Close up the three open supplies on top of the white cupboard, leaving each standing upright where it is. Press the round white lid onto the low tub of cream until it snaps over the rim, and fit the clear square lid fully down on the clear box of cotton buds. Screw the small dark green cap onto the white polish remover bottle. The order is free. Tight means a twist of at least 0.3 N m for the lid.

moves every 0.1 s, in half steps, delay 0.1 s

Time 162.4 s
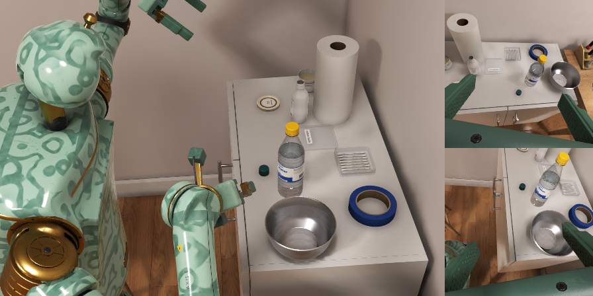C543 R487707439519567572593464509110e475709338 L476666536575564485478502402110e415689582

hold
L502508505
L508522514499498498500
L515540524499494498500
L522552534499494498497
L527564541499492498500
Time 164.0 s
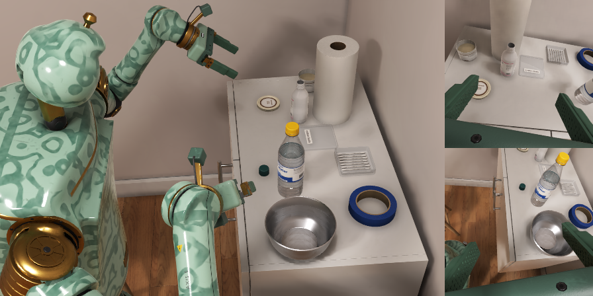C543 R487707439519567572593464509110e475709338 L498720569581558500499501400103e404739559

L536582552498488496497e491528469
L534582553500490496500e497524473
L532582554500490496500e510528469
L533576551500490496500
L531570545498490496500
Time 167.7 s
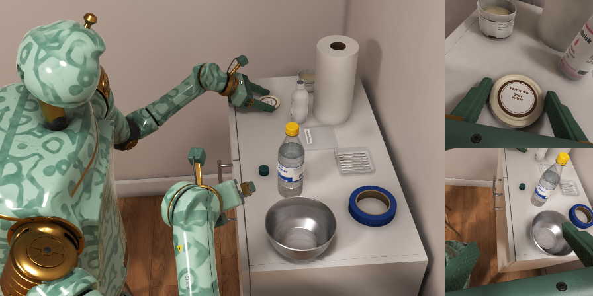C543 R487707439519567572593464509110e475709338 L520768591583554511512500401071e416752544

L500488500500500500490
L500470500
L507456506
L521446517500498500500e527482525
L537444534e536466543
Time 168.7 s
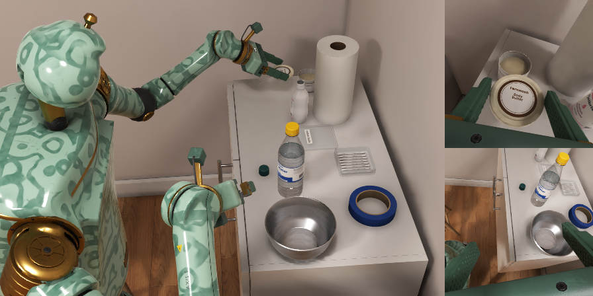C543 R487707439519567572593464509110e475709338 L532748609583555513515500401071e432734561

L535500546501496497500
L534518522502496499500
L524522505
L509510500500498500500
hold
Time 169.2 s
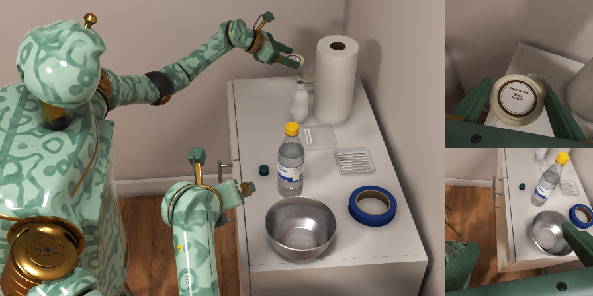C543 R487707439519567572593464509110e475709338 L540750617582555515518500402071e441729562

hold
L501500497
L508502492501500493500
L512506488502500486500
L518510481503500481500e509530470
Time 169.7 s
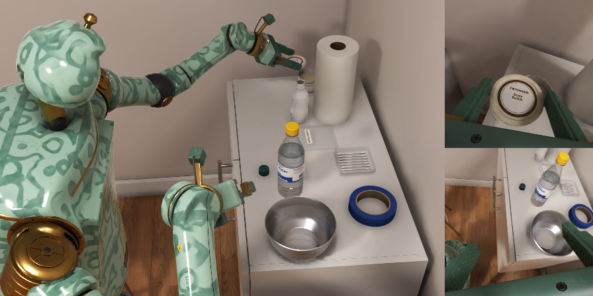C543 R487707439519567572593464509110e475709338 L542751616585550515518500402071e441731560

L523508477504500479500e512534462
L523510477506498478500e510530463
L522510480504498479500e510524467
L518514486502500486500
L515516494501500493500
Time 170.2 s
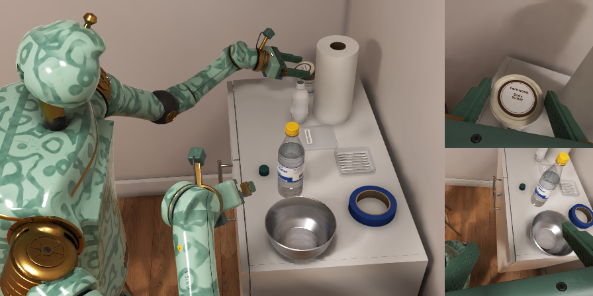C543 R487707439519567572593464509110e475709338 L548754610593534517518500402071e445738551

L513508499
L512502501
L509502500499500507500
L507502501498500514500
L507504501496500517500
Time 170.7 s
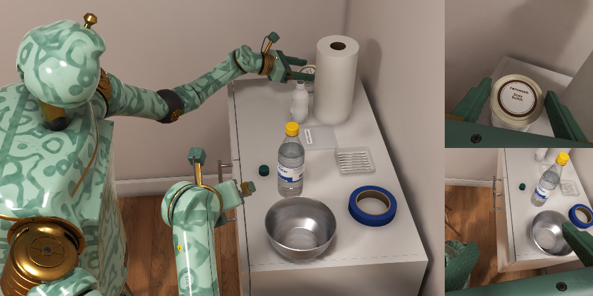C543 R487707439519567572593464509110e475709338 L551756610591537517518500402071e448735552

L505504502496500517500
L504504500496500515500
L504504500498500514500
L504502500499500512500
L502502499498502510500
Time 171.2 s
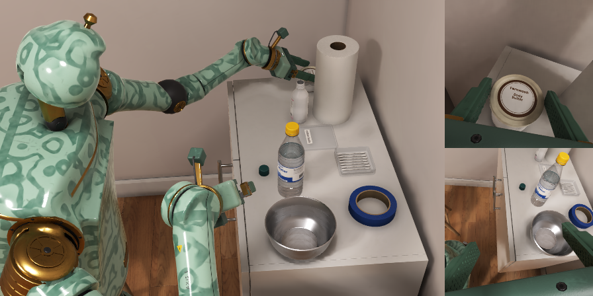C543 R487707439519567572593464509110e475709338 L553757610585550516519500402071e451729555

L500500500499500507500
hold
hold
hold
L500502500
L500508500
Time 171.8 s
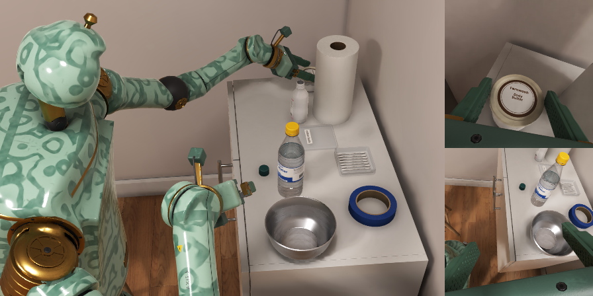C543 R487707439519567572593464509110e475709338 L553757611584553516519500402071e452728555

L500512500
L498518501
R501500502 L498524501
L500528500
L500530500
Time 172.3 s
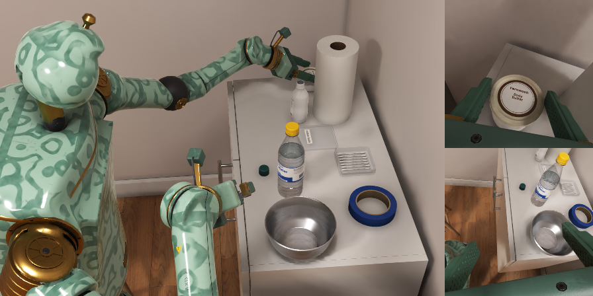C543 R486707439519567572593464509110e475709338 L553758611585551516519500402071e452728555

L500532500
hold
hold
L501508502499500503500
L500510500498500505527
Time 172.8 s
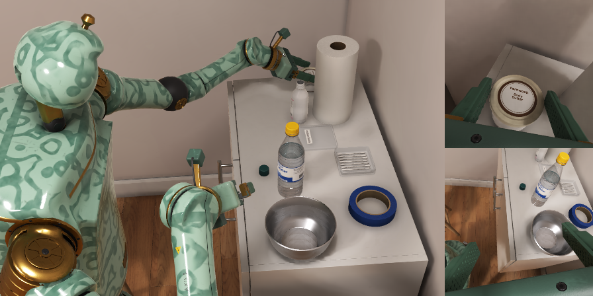C543 R486707439519567572593464509110e475709338 L553758611585550516519500402071e452729555

hold
L499502498499500503500
L497496499
L496494500
L491482500
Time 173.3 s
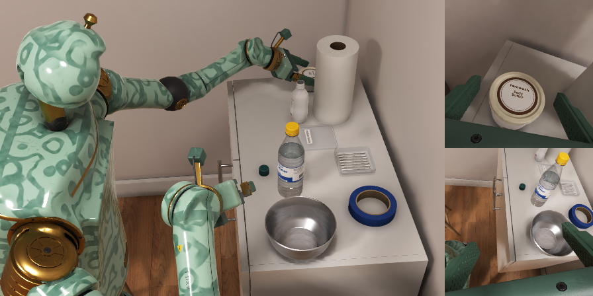C543 R487707439519567572593464509110e475709338 L553759611584552516519500402098e451728555

L483466496
L464456494500502500500
L446456491500504500493
L421474484500506500500
L404492476501508502495
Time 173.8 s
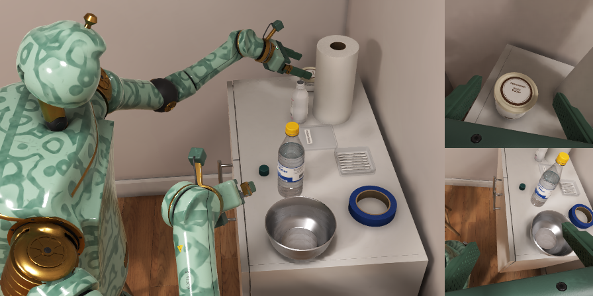C543 R487707439519567572593464509110e475709338 L543749609584552515517500402091e437734559

L405500459501508502500
L418500438500506500496
L437502416498506501500e424540470
L455502402498504501494
L468500398500504500500
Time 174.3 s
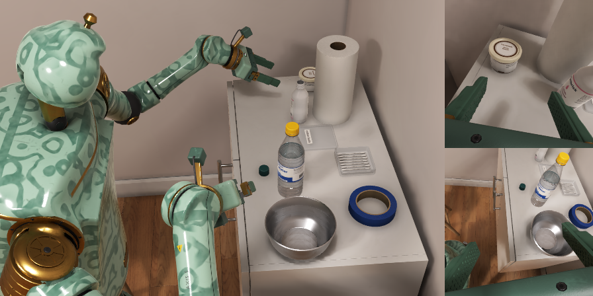C543 R487707439519567572593464509110e475709338 L521749593584553510512500401076e413744555

L482502399500506500492
L513514420499510503500
L542524447499512503500
L554528474498508501500e543506490
L545526493e541506489
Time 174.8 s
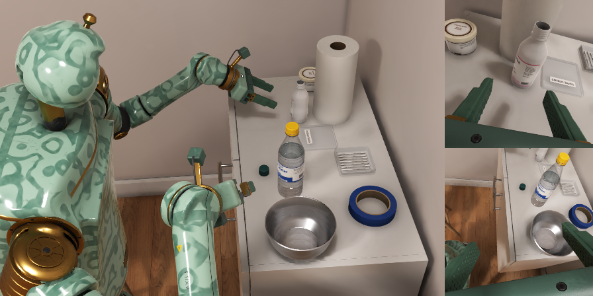C543 R487707439519567572593464509110e475709338 L524753572584555504505500400068e414748550

L524514500500502500500e524502494
L506504499
hold
hold
L516500502
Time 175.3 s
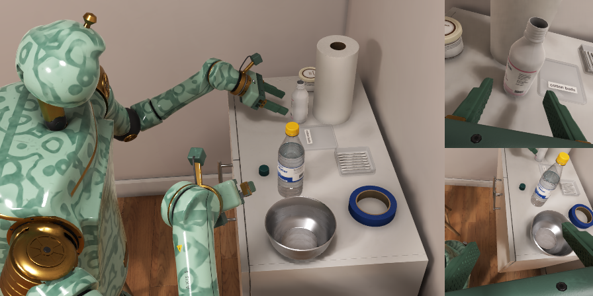C543 R487707439519567572593464509110e475709338 L529756571584555503504500400068e417748549

L534502503
L546506501
L551506502
L542504501
L530504500
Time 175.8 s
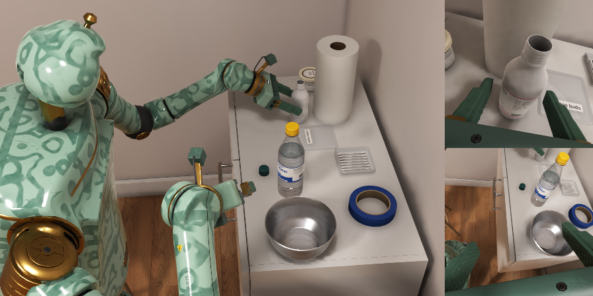C543 R487707439519567572593464509110e475709338 L541757572584555503504500400068e428746549

L515502500
L504498500
hold
L498498501499500498460
L498500501499500498460
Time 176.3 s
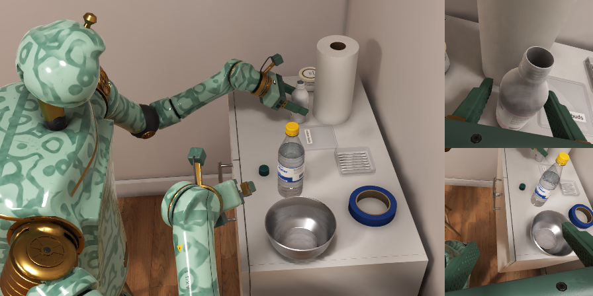C543 R487707439519567572593464509110e475709338 L543758572584554503504500400066e430746548

L499500498500500500460
L499500498500500500490
L500500500500500500490
L500500500500500500490
L500500500500500500490
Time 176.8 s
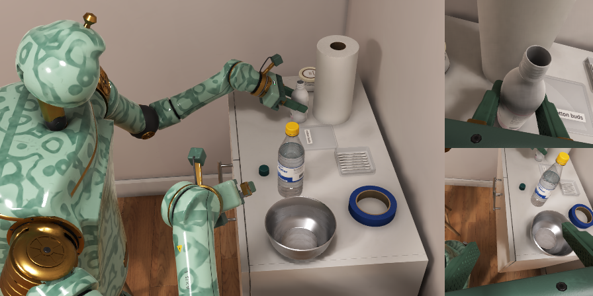C543 R487707439519567572593464509110e475709338 L543758572584554503504500400041e430746548

hold
hold
hold
hold
L496484500500500500505
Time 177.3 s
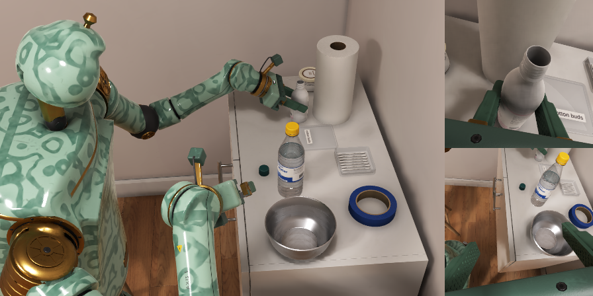C543 R487707439519567572593464509110e475709338 L543758572584554503504500400040e430746548

L492470497
L481466482500504500500e488500507
L469472465500510500500e476504504
L460480450500516500505
L451486438500520500500
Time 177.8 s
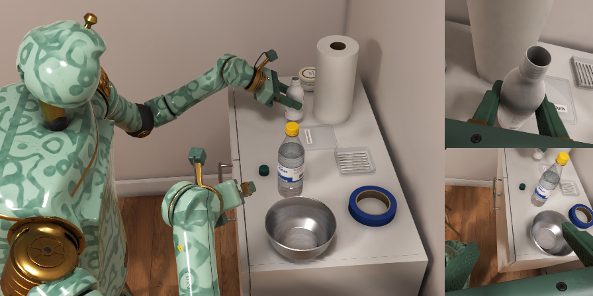C543 R487707439519567572593464509110e475709338 L536751565584554498497500400041e425746550

L445490430500522500500
L444490426500522500500
L443490425500522500500
L441490425500522500500e452506495
L441490425500524500500
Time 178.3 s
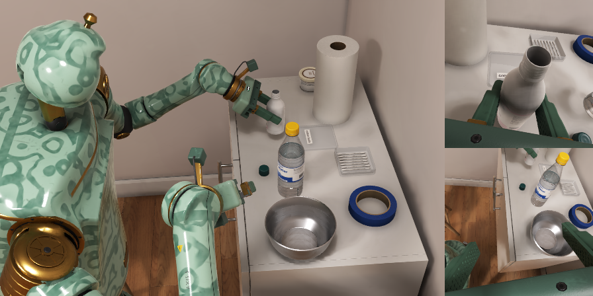C543 R487707439519567572593464509110e475709338 L521748545582555481478500403041e410748550

L445490424500524500500
L448492420500524500500
L454496415500524500500
L463502411500526500500
L473506409500526500500e494506487
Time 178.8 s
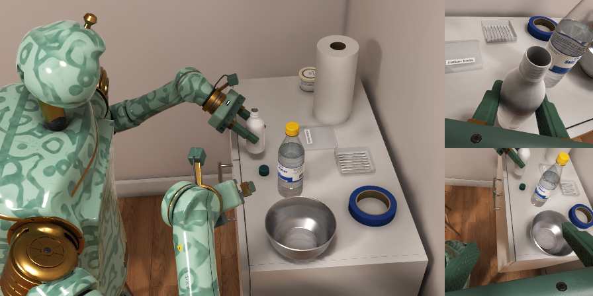C543 R487707439519567572593464509110e475709338 L508747523576555464457501410041e401747550

L483508407497526499500e509510485
L492510407497526499500e522510490
L499514409500526500500e531510491
L503514413500524500500e536510487
L505512421500522500500e537510486
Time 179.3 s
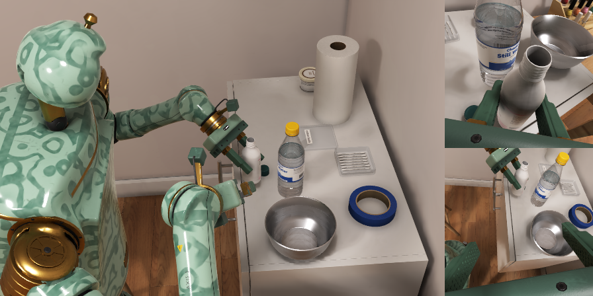C543 R487707439519567572593464509110e475709338 L506750498565554447437500423041e407750546

L503514433500518500500
L503522453500514500500
L502528471500508500500
L499526487
L499520498
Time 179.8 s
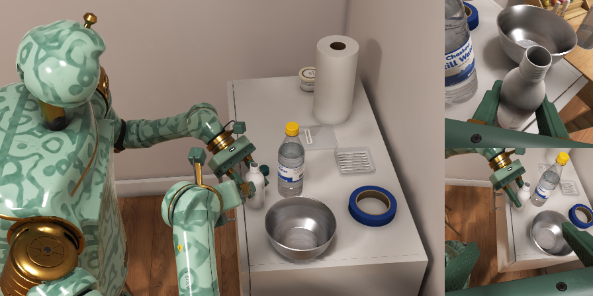C543 R487707439519567572593464509110e475709338 L506757487559554440429500430041e411753542

L498510501
L498506501
hold
hold
L500504500
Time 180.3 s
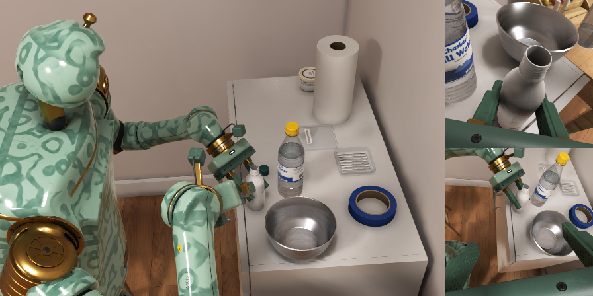C543 R487707439519567572593464509110e475709338 L506757487559554440429500430041e410753542

L500500500501500502531
hold
hold
hold
L496498502
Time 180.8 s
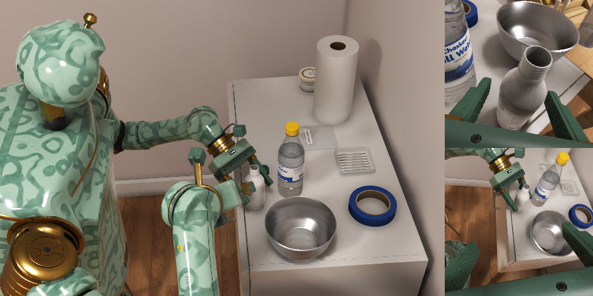C543 R487707439519567572593464509110e475709338 L506757487559554440429500430072e411753542

L488492512
L477486523
L464482533
L458480545500500500504
L464476562503492503500e455476526
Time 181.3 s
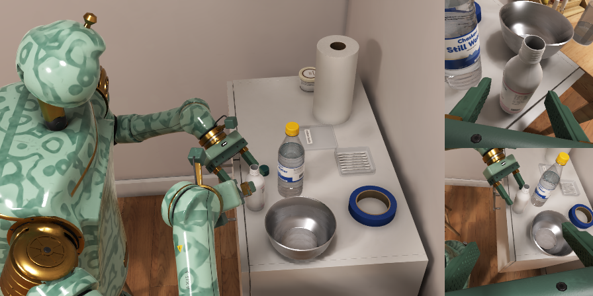C543 R487707439519567572593464509110e475709338 L499754494559554440429500430076e403749548

L475476581506482508508e462474528
L494482595508470514500e482474530
L515488598512462517508e508476534
L536492598513458519500e536476537
L552496593511458519504e557476536
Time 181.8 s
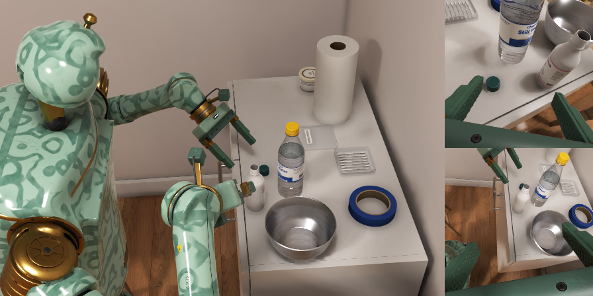C543 R487707439519567572593464509110e475709338 L500749519565567463452499412092e401742556

L565502578508464518500e572478530
L578506562505470515505e584470531
L583510551504472514500e586454536
L586510547504474514504e586444536
L586510545504474514500e587444525
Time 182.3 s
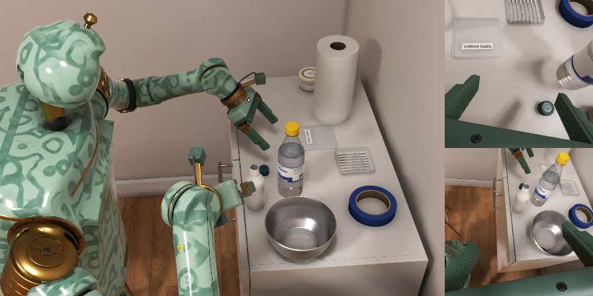C543 R487707439519567572593464509110e475709338 L521752536561578486479498402105e423732565

L586510545502474514503e586450512
L579510542503476512500e579460500
L569508537502480510500e569466494
L557506530501484508500e557472490
L543504523502486505500e545478489
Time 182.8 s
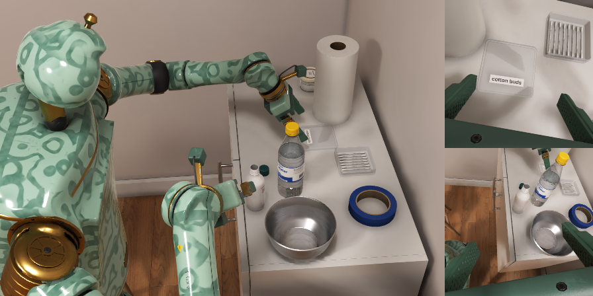C543 R487707439519567572593464509110e475709338 L541755547553585499500499400108e444721565

L525502511e525488493
L508498503500498500500
L500498500
hold
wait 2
L512514501500500500496e509498496
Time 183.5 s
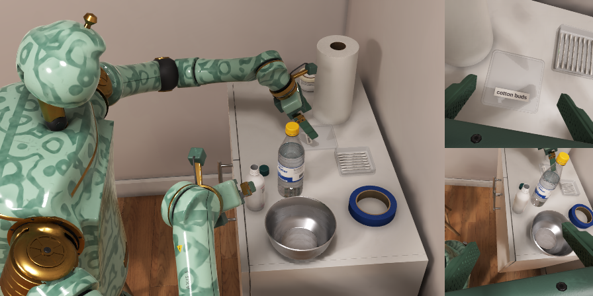C543 R487707439519567572593464509110e475709338 L545755549552586502503500400108e447719565

L524530505e518500490
L527544508500498500506e518504486
L522550506e512504488
L510546502
L501536502
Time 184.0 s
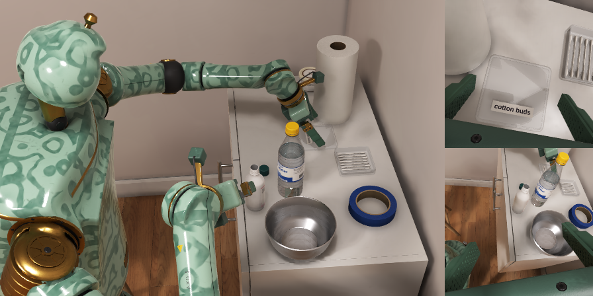C543 R487707439519567572593464509110e475709338 L550766550551586502504500400110e451720561

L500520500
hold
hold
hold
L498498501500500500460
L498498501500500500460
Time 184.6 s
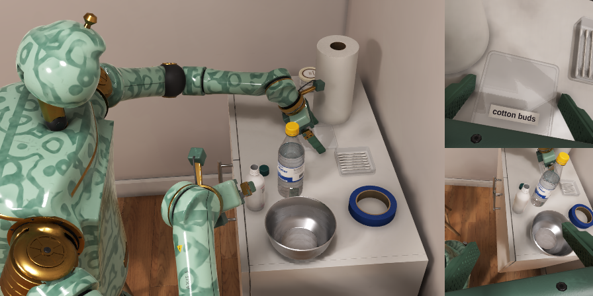C543 R487707439519567572593464509110e475709338 L550769550551586502504500400110e451721561

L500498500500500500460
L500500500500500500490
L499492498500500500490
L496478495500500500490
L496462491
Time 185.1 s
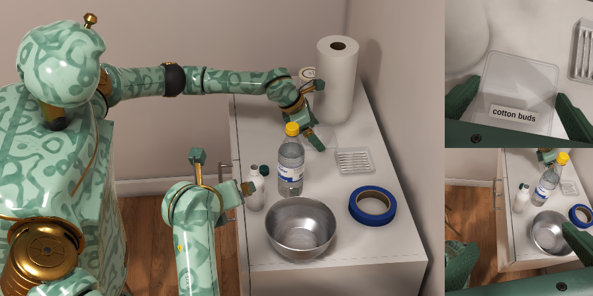C543 R487707439519567572593464509110e475709338 L550767550552586502504500400099e451721561

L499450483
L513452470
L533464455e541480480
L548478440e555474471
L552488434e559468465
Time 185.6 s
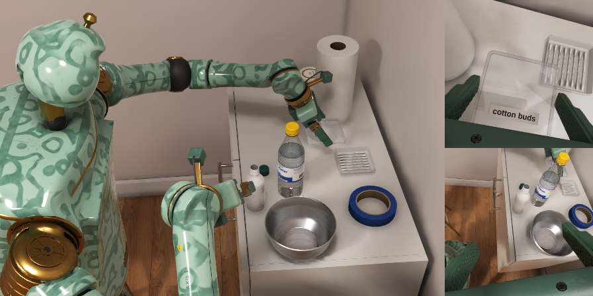C543 R487707439519567572593464509110e475709338 L557757539551586502504500400100e459715558

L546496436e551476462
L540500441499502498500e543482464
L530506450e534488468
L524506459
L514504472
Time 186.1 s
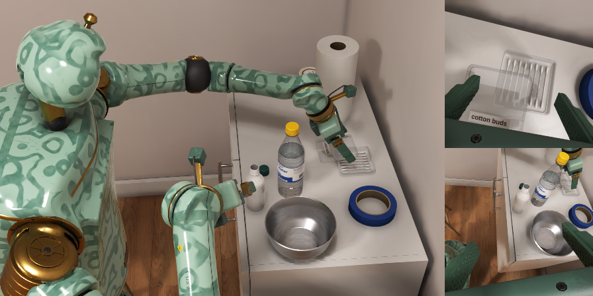C543 R487707439519567572593464509110e475709338 L567758524552586502503500400089e470710548

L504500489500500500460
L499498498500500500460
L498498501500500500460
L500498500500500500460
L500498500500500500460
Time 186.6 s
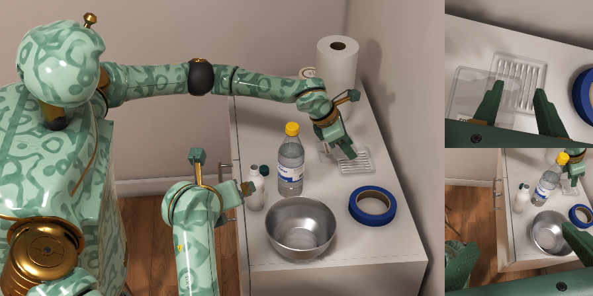C543 R487707439519567572593464509110e475709338 L568758523551586502503500400010e471710547

hold
hold
L490490511500500500540
L480484524497500499540
L479488531490500493540
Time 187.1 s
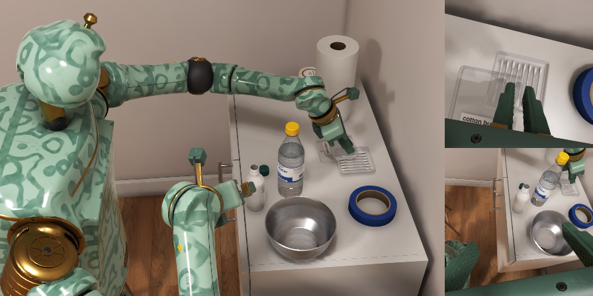C543 R487707439519567572593464509110e475709338 L566756525552586501503499400040e469710550

L480496533483500490540
L480500535479500487540
L482500534479500487530
L484500529483500490500
L487500521488502492500
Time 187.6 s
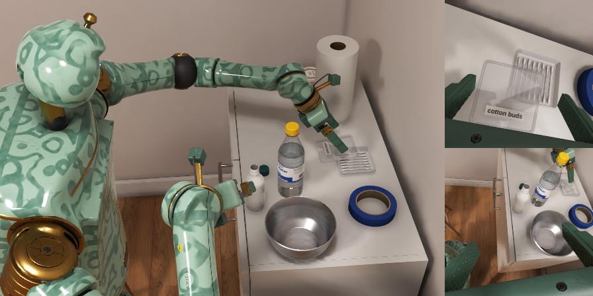C543 R487707439519567572593464509110e475709338 L561756534560579487503482402110e458714560

L493500510
L497498503497500499500
hold
hold
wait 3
L499500498
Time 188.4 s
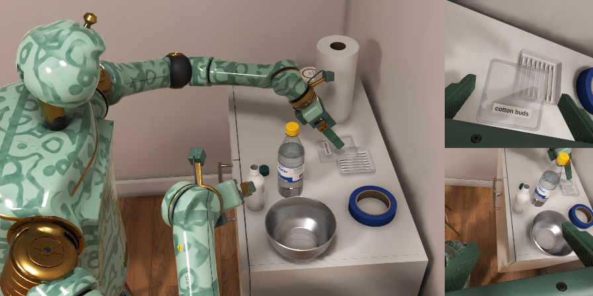C543 R487707439519567572593464509110e475709338 L560756536561577484502478402110e456714561

hold
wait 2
L501510497505498498500
L504522494509498496500
L507530490507498497500
L508532492507498495500
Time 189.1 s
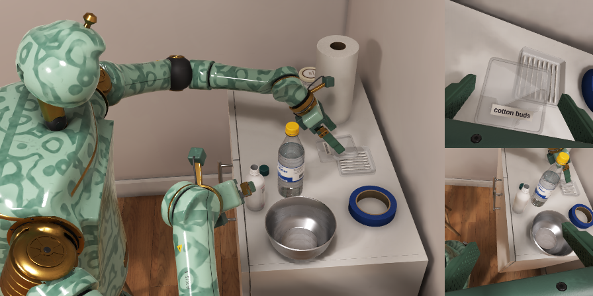C543 R487707439519567572593464509110e475709338 L561761534563577488503483401110e456717559

L507530495
L503526497
L501512497
hold
hold
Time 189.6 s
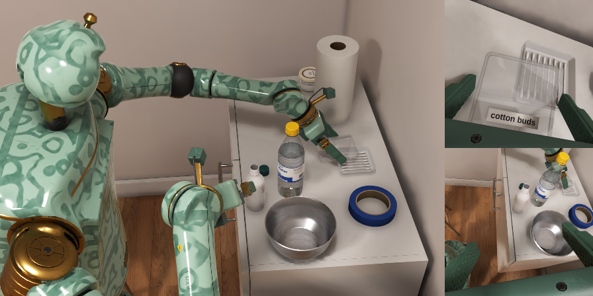C543 R487707439519567572593464509110e475709338 L562766533564576490503485401110e457719557

hold
L498500501500498500460
L498500501500498500460
L500498500500500500460
L500498500500500500490
L497490499503500501490
